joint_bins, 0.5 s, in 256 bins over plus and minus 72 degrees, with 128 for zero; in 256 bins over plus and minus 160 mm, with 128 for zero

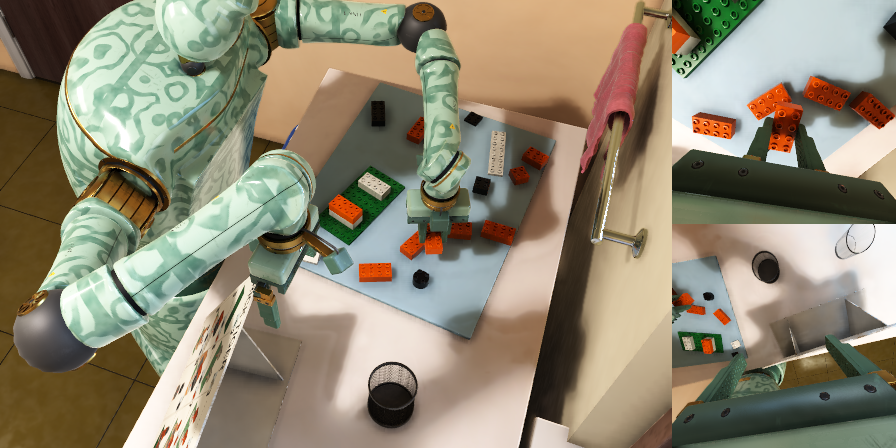R joints 159 55 -108 111 -101 129 -171, 442 -266 1051, 0 0 -100, 0 -100 0, 110. L joints 109 22 -103 91 118 -92 29, 561 83 756, 0 0 -100, 92 39 0, 31. Torso joints 154. Base. Camera 701 -678 1868, -24 53 -82, 92 38 -2

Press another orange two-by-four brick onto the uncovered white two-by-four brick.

128 128 128 128 128 128 128 255 138 148 119 165 123 135 177 0 128 128 128 128
